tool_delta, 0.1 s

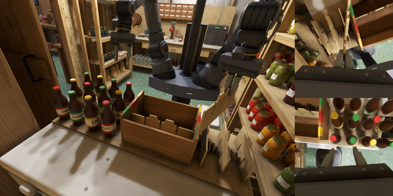R -114 212 684, -6 96 -29, -98 0 19, 49. L 294 223 420, 2 100 -1, -68 2 74, 4. Base. Camera 500, 3 53 85, 100 -5 0

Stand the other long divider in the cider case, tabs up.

R500500500 L519539502499500536496 B500500500
